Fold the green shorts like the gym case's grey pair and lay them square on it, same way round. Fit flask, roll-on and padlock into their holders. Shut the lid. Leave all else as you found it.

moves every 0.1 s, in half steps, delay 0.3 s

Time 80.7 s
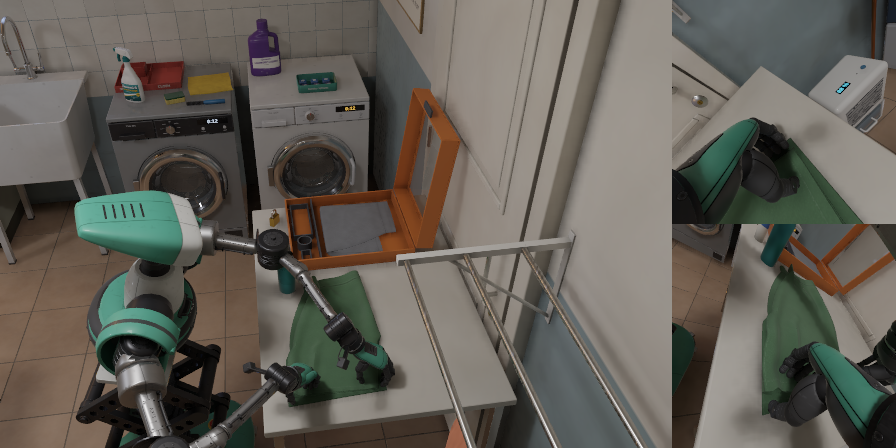C538 R467850511501600500537499593043t515517624i521575625m504576625r488577622l472578609e407793423 L520850520496600500400496506043t515482624i521424625m504424625r488423621l472421609e448789591

hold
Rm500502501
Ri501503501 Lm500499501
Rt500501500
Rm499502501 Li500500501
Rt500503500i500498500m500498501r500497500l500496500 Lt500498500i500502500m500502500r500503500l500503500
R499508498500500500500t500505500i500495500m500495500r500495500l500494500 Lt500495500i500505500m500504500r500505500l500506500
R499508498502500499500t500505500i500495500r500495500l500494500 Lm500505500
R499508498503500501500t500505500i500495500m500495500r500494500l500494500 Lt500495500i500504500m500504500r500505500l500506500
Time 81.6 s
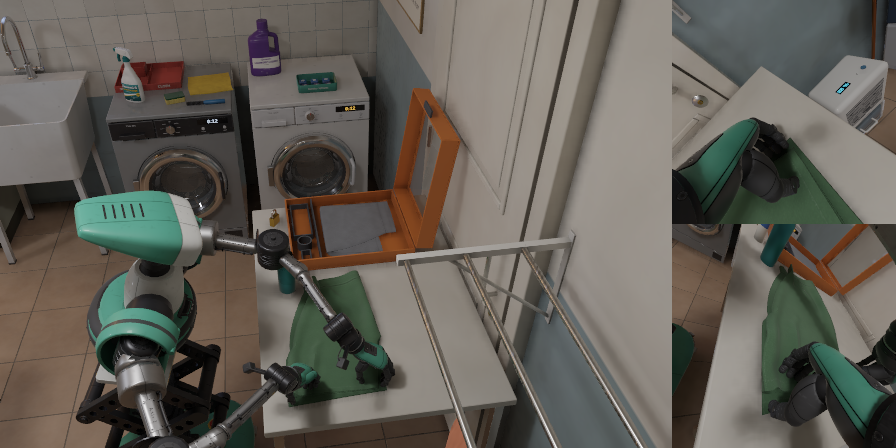C538 R467849511501600501537499593043t515518624i521576626m504576625r488577622l472578609e406793423 L520850520496600500400496506044t515482624i521424625m504424625r488423621l472421609e448789591

Rt500504500i500494500m500495500r500494500l500495500 Lt500495500i500504500m500504500r500505500l500505500
Rt500504500i500494500m500495500r500494500l500495500 Li500504500m500504500r500505500l501505500
Rt500505500i500494500m500495500r500494500l500495500 Lt500494500i500504501m500504501r500505500l501505500
R499510498t500505500i500493500m500495500r500494500l500495500 Li500504500m500504500r500505500l500505500
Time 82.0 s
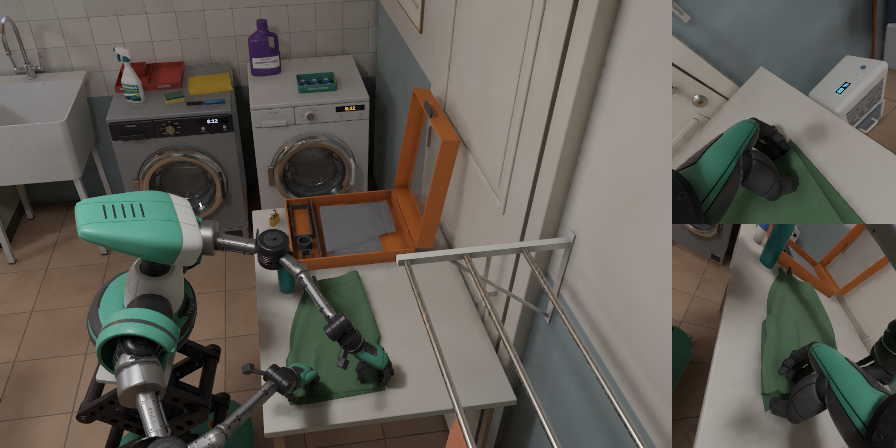C538 R467850511502600503537497593034t515522624i521571626m504571625r488571622l472571609e406793422 L520850520496600500400496506037t515480624i521428625m504429625r488429621l472428609e448789591

Rt500505500i500492499m500495500r500494500l500495500 Lt500493500i500505500m500505500r500505500l500505500
R500510496t500505500i500497499m500495500r500494500l500495500 Lt500493500i500506500m500505500r500505500l500505500
Rt500505500i500498499m500494500r500494500l501495500 Lt501497499i500505500m500505500r500505500l500505500
Rt500506500m500495500r500494500l501495500 Li500506500m500505500r500505500l500505500
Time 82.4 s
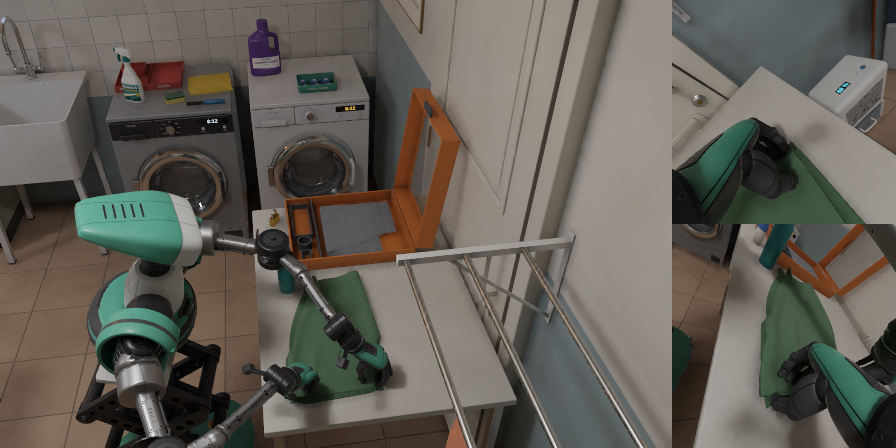C538 R467849511502600503537497593025t515527625i521567626m504566625r488563622l472565609e406793422 L519850520496600500400496506030t515477625i521433626m504433625r488435621l473434609e448789591

Rt500506500m500499500r500494500l500495500 Li500506500m500505500r500505500l500505500
Rt500506499r500494499l500496500 Li500506500m500505500r500505500l500505500
Rt500507499r500494499l500495500 Lt500497500i500506500m500505500r500505500l500505500
Rr500495500l500495500 Li500506500m500505500r500505500l500505500
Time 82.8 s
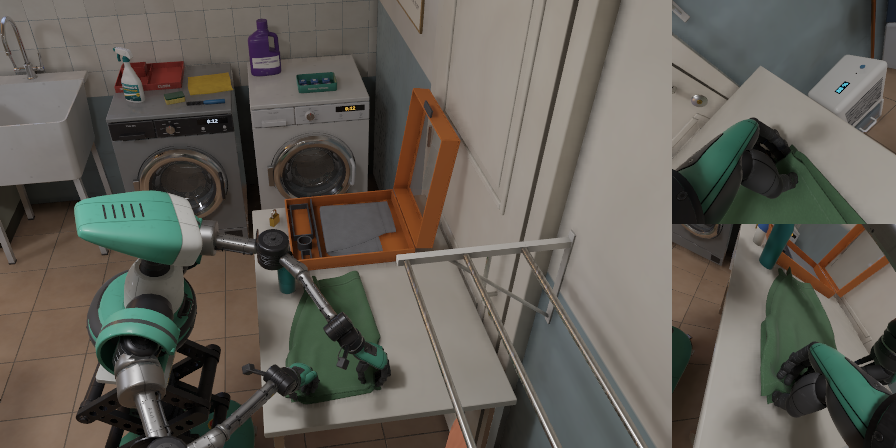C538 R467849511502600503537497593016t515532625i521564625m504562626r488555622l473558609e406793422 L519850520495600500400495506023t515477625i521439626m504440625r488442622l472441609e448789591

Rt501505500l500495500 L500510500i500506500m500505500r500505500l500505500
Rt501505500 Li500506499m500505500r500505500
Rt500506500 L500512500m500505500r500504500
R499510498t500507500 Lt500493499i500502499
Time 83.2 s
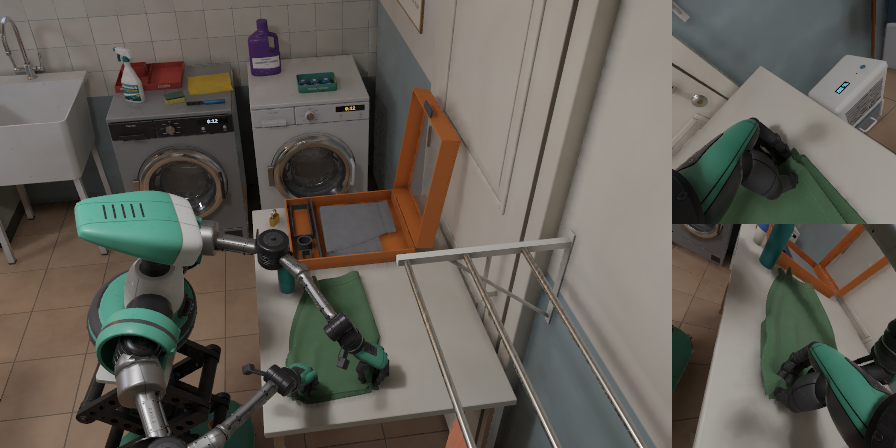C538 R467850511502600503537497593010t514538624i521564625m504562625r488549622l472552609e406793422 L519850520496600500400496506017t515478625i521447626m504446625r487448622l472447609e448789591

Rt501507499 Lt502475494i499511496m500504497
Rt503518492i500491497m500495498r500509499l500510500 Lt504459485i497520491m500508495
Rt505536482i499480494m500488496r500507499l500508500 L500510500t507450475i496525486m501512493
Rt507546470i499473489m501484493 Lt506453475i496524486m501512493
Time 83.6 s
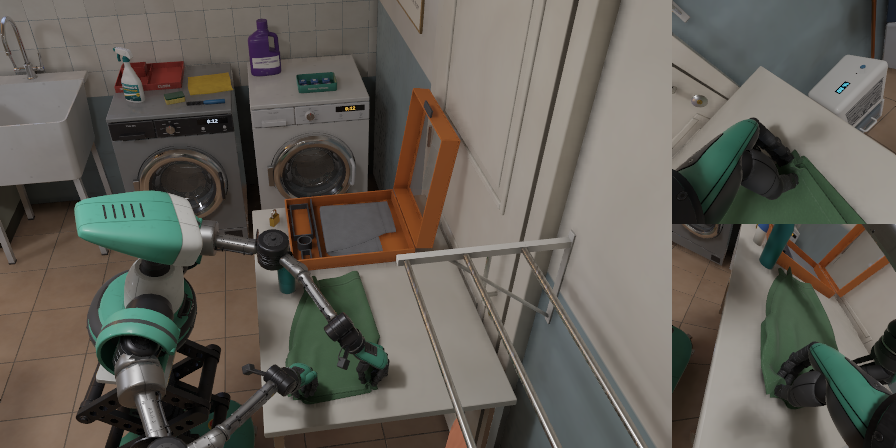C538 R467850511502600503537497593007t514541626i521564625m504562625r488548622l472549609e406793422 L520850520496600500400496506013t515478625i521450625m504450626r487452622l472451609e448789591

Rt507543472m501484494 Lt506453475m502513493
hold
Li496526485
Lt506454475m501515492
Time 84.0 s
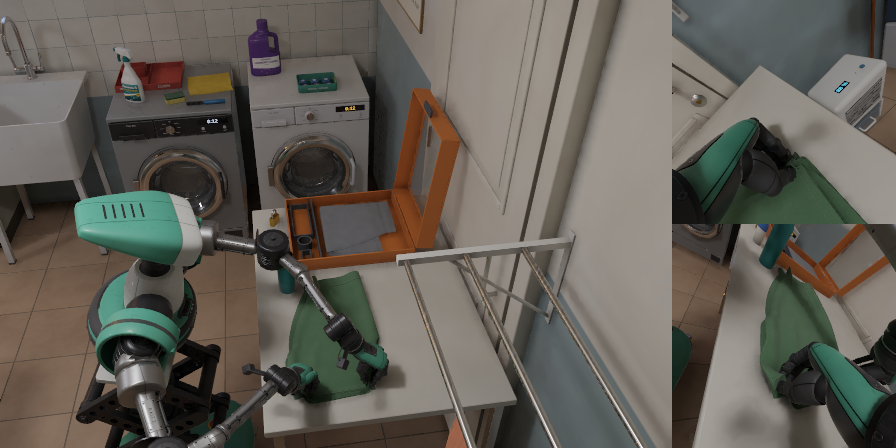C538 R467850511502600503537497593000t514548624i520563625m503562625r487555621l472557609e406793422 L519850520495600500400495506003t515469624i521452625m504451625r487453622l472451609e448789591

hold
hold
Lt506453474
hold
R499508498
